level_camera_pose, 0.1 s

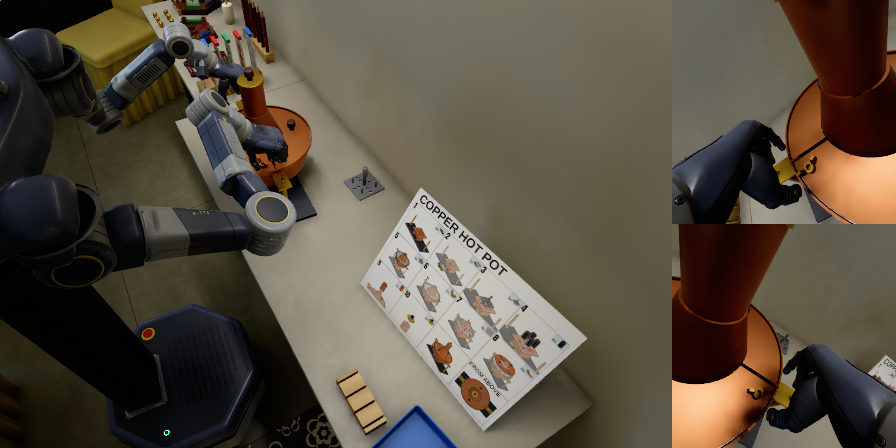R -171 770 807, 1 100 1, 91 -1 41, 36, tips 15 11 125, 15 82 125, 6 43 74, -10 42 62, -22 41 57. L -283 770 1055, 0 100 1, -92 1 -40, 37, tips 15 -11 125, 15 -82 126, 7 -44 73, -10 -40 65, -21 -39 58. Base. Camera 1741, 0 79 62, 100 1 0
R457693452501600501591499541036t500500500i500500500m500500500r500500500l500500500 L429693514500600501408501460037t500500500i500500500m500500500r500500500l500500500 B500500500

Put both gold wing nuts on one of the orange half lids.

R462696449501600501591498541036i500501500r499500501 L430696519501600501408501460037m500501501l501500501
